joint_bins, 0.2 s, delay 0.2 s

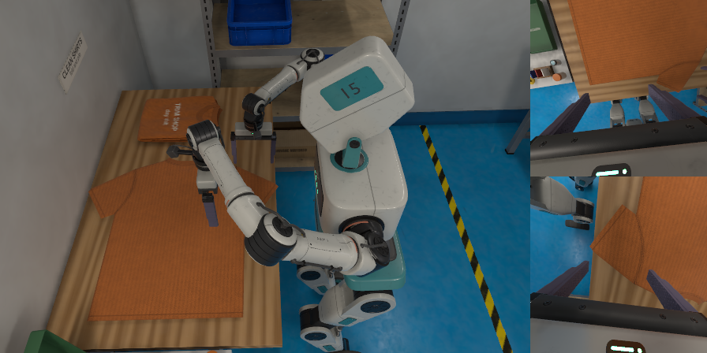R joints 104 80 -105 129 -89 84 -42, 344 -318 894, 4 5 -100, 100 2 4, 128. L joints 130 17 -102 81 -53 97 -118, 437 58 1131, 0 0 -100, 0 -100 0, 128. Torso joints 326. Base. Camera 283 761 2071, 1 -64 -76, -100 1 -2

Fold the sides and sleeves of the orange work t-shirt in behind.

135 124 118 136 128 127 140 255 128 128 128 128 128 128 128 255 129 128 128 128
